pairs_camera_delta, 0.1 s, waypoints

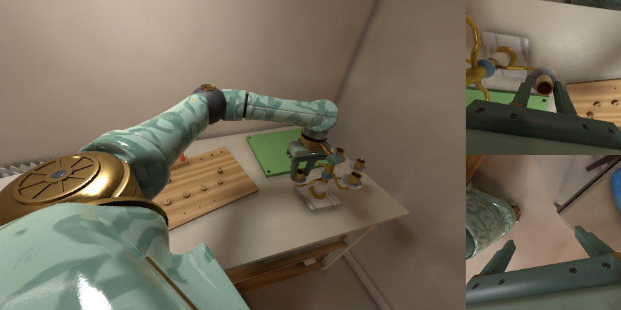R 441 621 228, 0 75 66, 97 17 -19, 110. L 226 59 571, 0 76 65, -99 9 -10, 38. Base. Head 50 41. Camera 1389, 0 -75 -66

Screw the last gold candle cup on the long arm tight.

R: position x=+0 y=+0 z=+0 rotation rx=+0.0 ry=+0.5 rz=+0.2 | L: position x=+0 y=+0 z=+1 rotation rx=+0.0 ry=-0.1 rz=+0.0 grip=-21 | base forward=+0 left=+0 turn_left=-0.1 | head pan=-0.2 tilt=+0.0
